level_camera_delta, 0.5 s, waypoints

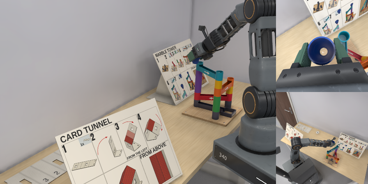R 275 463 1587, -41 64 65, 85 0 53, 55. Base. Camera 765, 0 38 93, 100 0 0

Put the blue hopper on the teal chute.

R505498501501501501490
